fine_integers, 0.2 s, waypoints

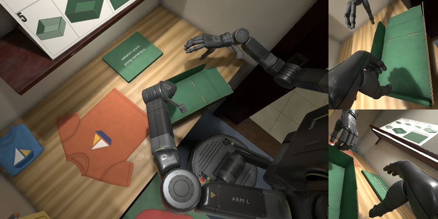R 587 -152 127, 43 52 -74, 47 58 67, 96, tips 15 -12 123, 21 106 124, 4 106 125, -13 107 121, -28 103 103. L 536 118 109, 0 5 -100, -19 98 5, 37, tips 15 -21 124, 21 -72 126, 4 -72 125, -13 -73 122, -28 -75 110. Base. Camera 368 413 857, 19 -31 -93, -76 -64 6
58747,-15232,12735,9140,25665,9846,9600,1477,-1246,12263,2131,10571,12420,375,10644,12534,-1267,10696,12117,-2760,10308,10293,53622,11763,10905,3050,-31258,-743,3670,1470,-2070,12444,2123,-7241,12560,378,-7240,12544,-1274,-7272,12186,-2775,-7491,10951,0,0,0

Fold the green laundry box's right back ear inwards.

58744,-15259,11771,9149,25670,9850,9600,1559,-1266,12356,2124,10578,12451,380,10662,12532,-1258,10656,12205,-2786,10414,10166,53182,10067,9662,6521,-30747,-379,3757,1470,-2081,12445,2120,-7247,12557,381,-7242,12559,-1274,-7237,12152,-2704,-7562,10952,16,94,4
